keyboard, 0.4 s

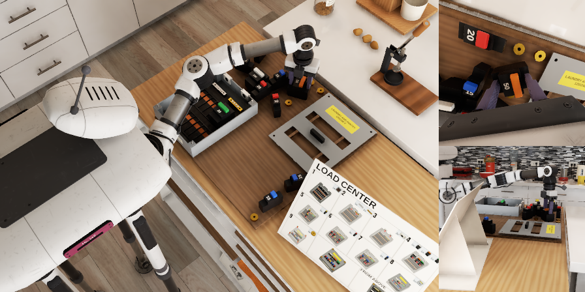R 202 1404 1158, 0 100 0, 92 0 -38, 54. Base. Camera 1476, -5 84 54, 100 6 0

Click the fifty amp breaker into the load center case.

> x24
